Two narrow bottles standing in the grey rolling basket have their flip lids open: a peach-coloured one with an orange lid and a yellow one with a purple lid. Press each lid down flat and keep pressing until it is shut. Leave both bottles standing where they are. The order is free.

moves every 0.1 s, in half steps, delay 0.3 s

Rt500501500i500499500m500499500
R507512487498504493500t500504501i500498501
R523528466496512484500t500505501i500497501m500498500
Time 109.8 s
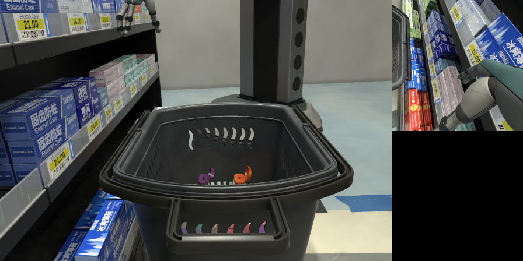C520 R461511499500600501425500433096t515488623i521606624m504606625e500374537

R537550443494518476500t500501501i500498501m500497500
R549566426492526467500t500501500m500499500
R557574417492530465500t500503501i500498501
R560576414495532464500t500507501i500496501m500499500
R560576414498534467500t500503500i500497500m500495500
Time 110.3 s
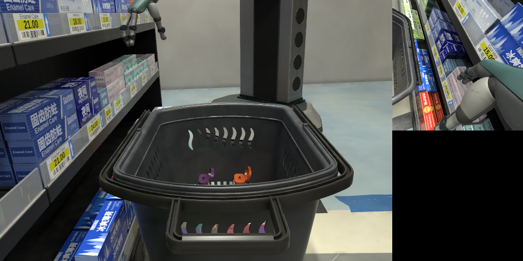C520 R467519490512599497420508441096t515492624i521603625m504604625e500379533

R560578414500536467500t500502500i500497500
R560576414501536469500t500500499i500498499m500495500
R560576414505538472500t500502500i500501500m500499500
R560576414507538473500t500505500i500499500m500499500
R560578414508540475500t500502500m500499500
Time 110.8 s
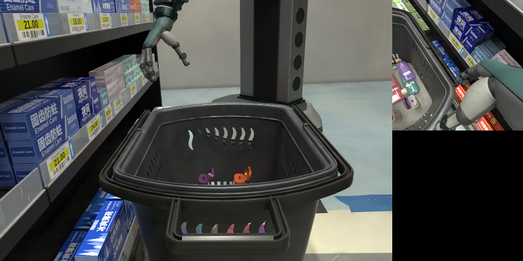C520 R484539468540591487412534467087t515496625i521598626m504600625e506398518

R554566425509536482500t500504501i500496500m500498500
R541550442507528487500t500501500i500497500m500495500
R526528463504518493500i500502500m500499500
R510512484t500504500i500500501m500499500
Rt500499500i500500499
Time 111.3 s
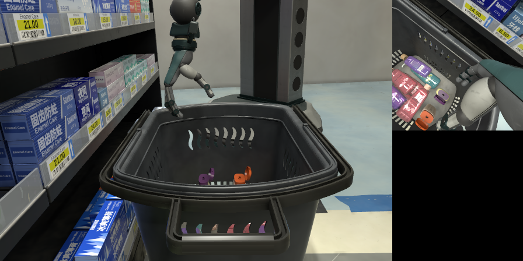C520 R499557447553582478416554499080t515501625i521595626m504597625e516424508

Rt500503500i500497500m500498500
hold
Rt500503500i500499500m500497500
R500500500t500497500m500499500
R500508500e500508500
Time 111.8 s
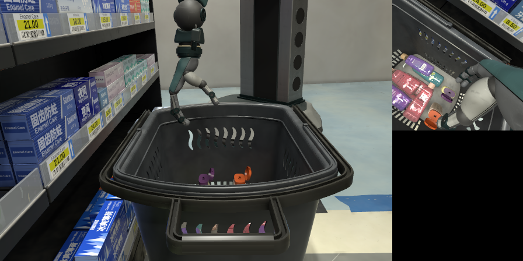C520 R501560444553581476417556504075t516504625i521594626m504594625e519431507

R500520500e500520500
R500536502e500534500
R500546500e500546500
R500556500e500556500
R500556500e502558500
R500550500e500550500
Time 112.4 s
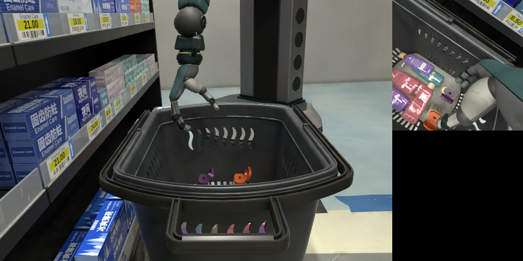C520 R501565444553581476417556504077t515501625i521593626m504593625e519435507

R500544500e500544500
R500544500e500544500
R500544500e500544500
R500544500e500544500
R500544500e500546500
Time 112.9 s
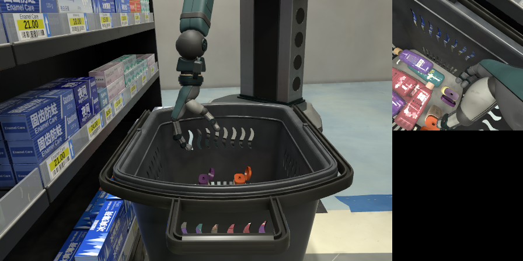C520 R501578444553581476417556504077t515501625i521593626m504593625e519449507

R500540500e500540500
R500538500e500538500
R500534500e499536498
R500526500e499526498
R500514500
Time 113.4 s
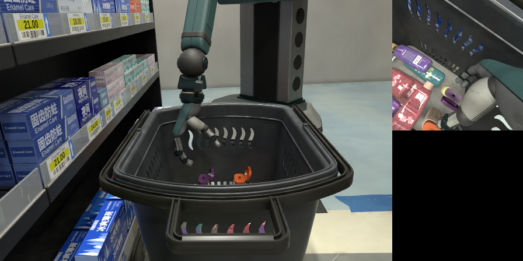C520 R501590444553581476417556504077t515501625i521593626m504593625e519460507

hold
hold
hold
hold
R501514513
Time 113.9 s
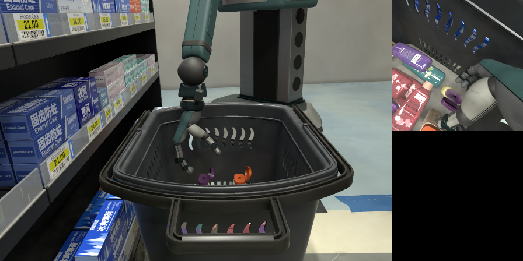C520 R501594443553581476417556504077t515501625i521593626m504593625e519465507

R505530522
R504548517
R502558507
R500558502
R500550500t500503500i500497500m500496500
R500538500
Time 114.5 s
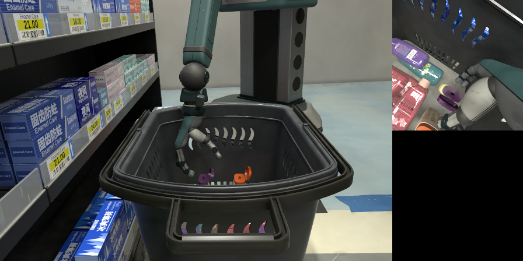C520 R502600446553581476417556504077t515501625i521593626m504593625e519469508

R500526500t500503500i500496500m500495500
R498508500t500503500i500497500m500495500
R496496499t500499500i500496500m500495500
R496490499m500495500
R496490499i500491500m500495500
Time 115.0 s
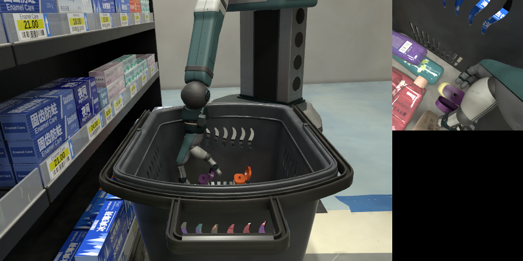C520 R502611447553581476417556504071t516504625i521590626m504589625e521483511

R498490501i500490500m500495500
R498490501t500499500i500489500m500490500
R498490500i500495500m500495500
R498490500t500499500i500494500m500495500
R498492501t500499500i500494500m500495500
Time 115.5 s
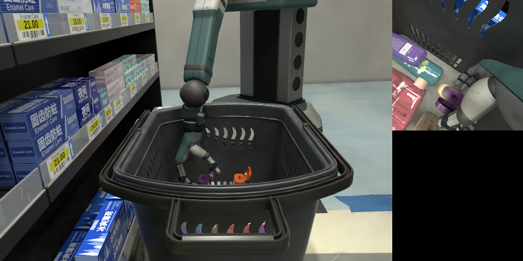C520 R501610447553581476417555504063t515503625i521581626m504581625e520481510

R496492501i500494500m500495500
R494492501t500499500i500495500m500495500
R494494501i500494500m500495500
R494494501t500499500m500495500
R494496501i500495500m500495500
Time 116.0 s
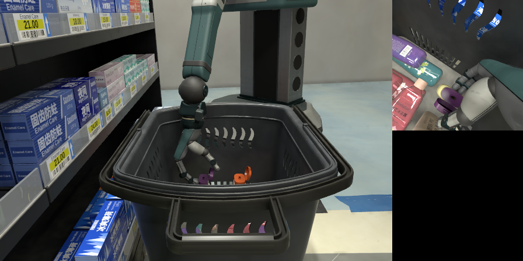C520 R501607447553581476417555504055t515502625i521570626m504572625e519478510

R492494500i500498500m500499500
R492496500t500504500i500496499m500500499
R490498500t500503500i500499500m500497500
R491502502t500510500
R491502502t500511499
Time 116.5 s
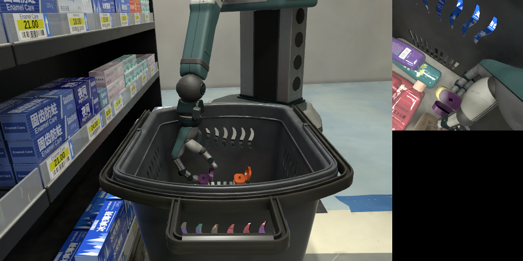C520 R499606447553581476417555504049t515501625i521563626m504565625e518477510

R492504500500498500500t499500500i500498500m499500500
R489512501t500501500i500496499m500500499
R489518503500500500500
R491518504t500508500i500495499m500496500
R491514502t500505500i500501500m500498500
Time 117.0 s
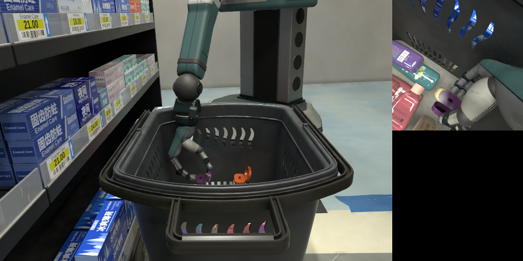C520 R497606447553582476417555504041t516507624i521562626m504563626e518478510

R494508501t499507500i500505501m500501501
R498504501t500516500
R500502500t500516500i500503500
Rt500516500
R500500500t500504499i500498499m500499499
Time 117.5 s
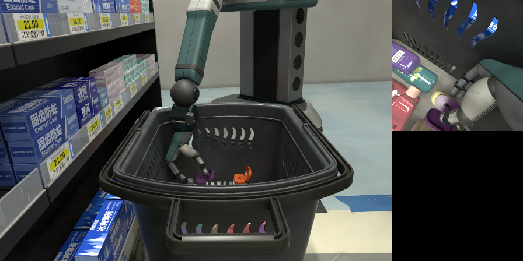C520 R494609447553582477416555504034t515511625i521560625m504561625e517483513

Rt500503498i500493499m500495499
hold
hold
Rt500502500
hold
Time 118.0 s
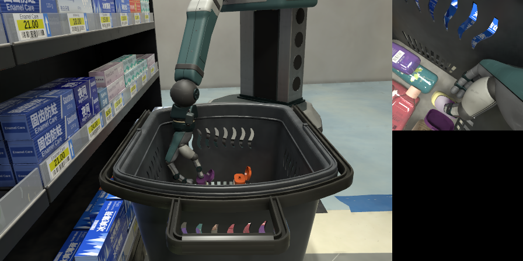C520 R494609447553582476416555504021t515525624i521560625m504561625e517484513

hold
R506502499i500503500m500502500
R511502499t500499500i500509501m500508501
R510496500t500498500i500514501m500512500
R504488501m500509500
R502484499t500495500i500510500m500509500
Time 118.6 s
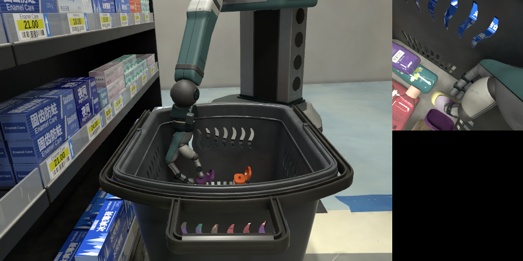C520 R495609447553582477417555504017t515526624i521556624m504558625e517484512

R502488499500502500500
R502490499t500494500i500507500m500507500
R502490500t500495500m500505500
R504492501t500494500i500506500m500506500
R506492499t500494500i500505500m500505500
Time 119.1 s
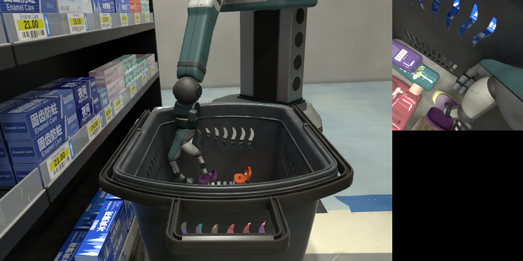C520 R497607447553582476417555504036t515521624i521572625m504573625e518480511

R507492498t500493500i500506500m500506500
R508494500500500500500i500505500
R508498500t500494500i500506500m500506500
R511498499
R511500499t500494500i500506500m500506500
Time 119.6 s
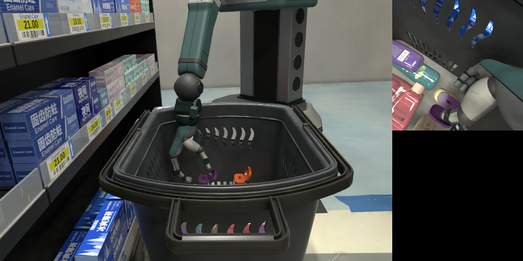C520 R498605447553581476417555504053t515513624i521581625m504581625e518477510

R511500499
R511502499500500500500t500494500i500506500m500506500
R511502499
R511502499t500494500i500506500m500506500
R511504499t500495500
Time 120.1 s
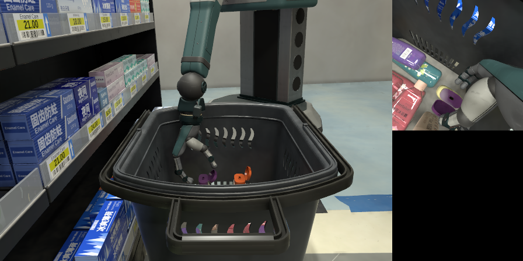C520 R500605447553581476417555504069t515505624i521589625m504589625e519475509

R509504498t500494500i500505500m500505500
R506504499500500500500
hold
R502500500
hold
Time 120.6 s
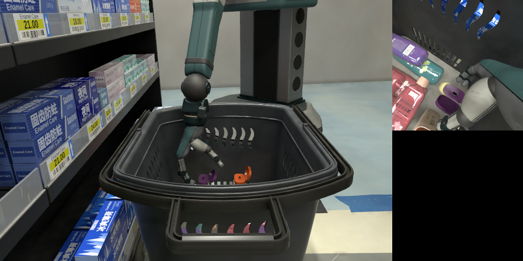C520 R503606446553581476417556504085t515497624i521597625m504596625e520476509

hold
R500516500
R500532502500502500500t500501500i500499500
R500538502
R500532500t500502500m500499500
R500524500t500506501i500497501m500498500
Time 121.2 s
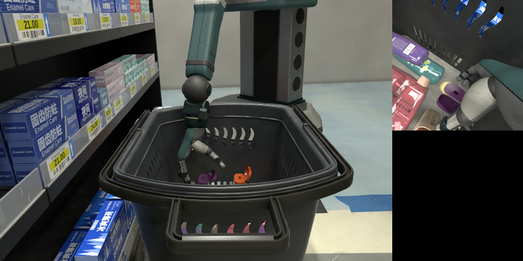C520 R503608446553581476417556504089t515495624i521599625m504598625e521477509

R500516500t500501500i500499500m500499500
Rt500505500i500497500m500498500
R498502501t500508501i500495500m500497500
R496498501t501513501i500492501m500496500
R496498501t500508501i500496501m500498500
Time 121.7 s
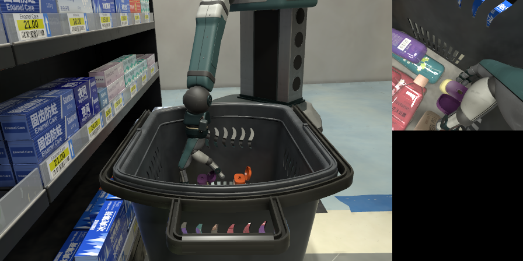C520 R503614446553581475417556505083t515498624i521596626m504597625e522487512

R496498501t500509501i500495501m500497501
R496496501m500497500
R498492501t500509500i500492500m500494500
R498490500
R498488500i500492500
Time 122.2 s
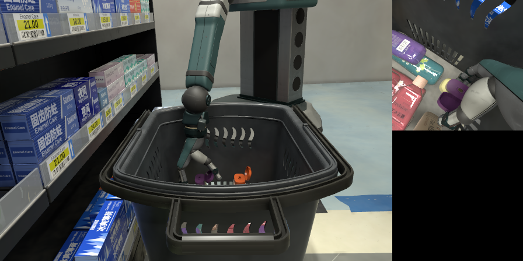C520 R502614447553581475417556505073t515506625i521592626m504595626e521487512

R499486498t500507500i499491500m500493500
R500490500t500508499i499491499m500493499
R498492500
R498492500t501509499i500492500m500494500
R498492500t501511499i500491500m500492500
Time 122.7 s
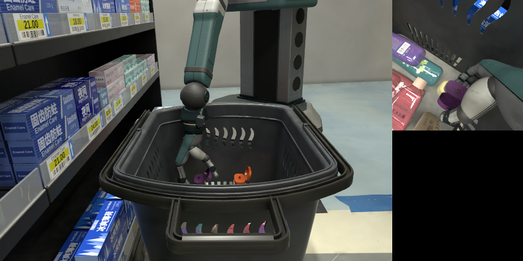C520 R501611447553581475417556505062t515511625i521586626m504589625e520483511

R500494500t501508499i500493500m500494500
R500494500t500505499i500495499
Rt500498500i500501500m500499500
R498496500t499489501i501507500m500503501
Rm500503500
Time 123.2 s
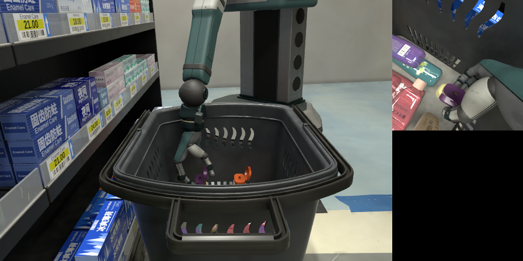C520 R501609447553581475417556505044t516520624i521577626m504581625e520481510

R500498500m500502500
Rt500498500
hold
Rt500505500i500495500m500495500
R502498500500498500500
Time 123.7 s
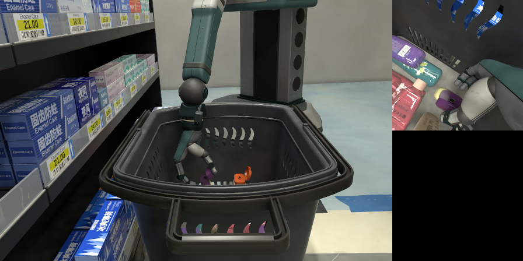C520 R501609447553581475417556505058t515510625i521583625m504584625e520480510

R504496501500496500500t500502500i500499500m500499500
R506496501t501506499i500497500m500499500
R506496501t501509499i499495500m500498500
R504496499t501512498i499492499m500496499
R504496499t500508499m500495499
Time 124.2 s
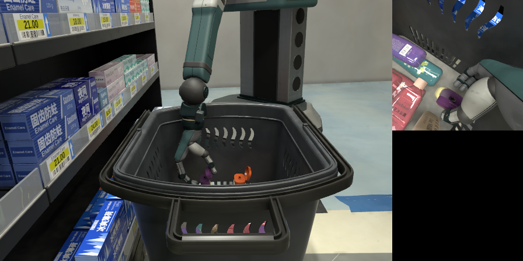C520 R501608447553581476417555504052t515514625i521580625m504580625e520479510

R504496499t500509499i500493499m500494499
R504496499t500508499i500493499
R504496499t500509499i500493499m500495500
R504496501t501509498i500494499m500495500
Rt500502500i500499500m500498500
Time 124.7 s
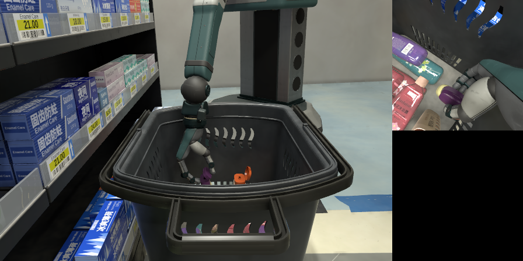C520 R502607447553581476417556504033t516525623i521571625m504574624e520478509

R500498500i500500501m500498501
R498498500t500499501i500500501
R496496501
R494496501t500503500i500497500m500497500
R494498501t500504499i500496499m500497499
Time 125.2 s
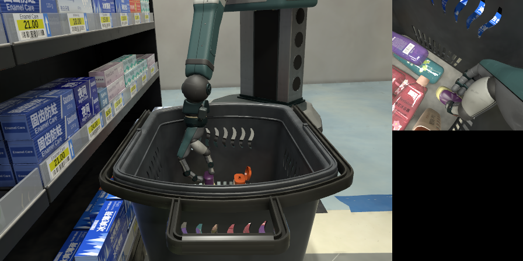C520 R503606447553581476417556503023t516530623i521566624m504569625e520476509

R494500501t499500501i500498501m500495500
R494500501t500498501i500501501m500499500
R494502501t500503500i500498500m500499500
R494504501t500500501i500499500
Rt500505499i500495499m500498500
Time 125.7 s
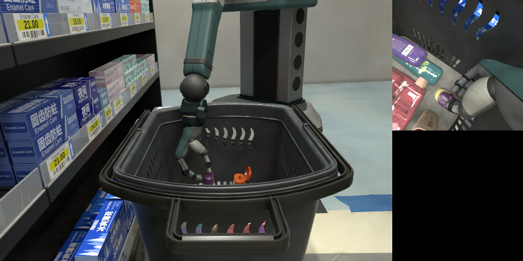C520 R502606447553581476417555504017t515532623i521563625m504565625e520476509

Rt500504499i500497499
Rt500501500i501501500
Rt500499500
hold
R498508501500500500500
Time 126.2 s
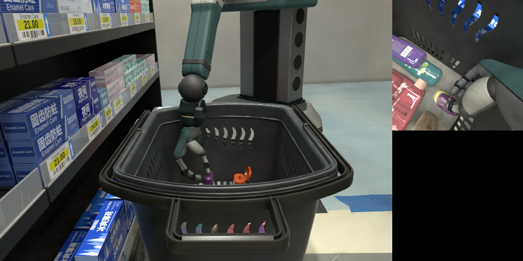C520 R501606447553581476417555504015t515532624i521559624m504563625e519477509

R493514502
R491518504t500502500
R493520504t500506499
R495520505t500509499
R497520505t501513498
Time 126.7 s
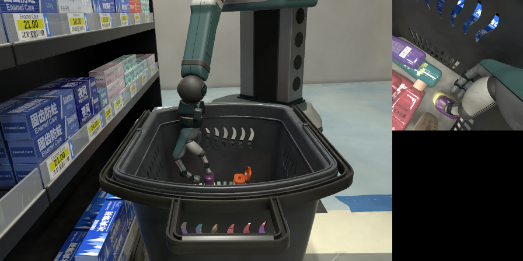C520 R500607447553581476417555504023t515525625i522562625m504563625e519478510

Rt501517498
Rt502520497
Rt502522496
Rt503524495
R500514508t503521495i500505500m500504500
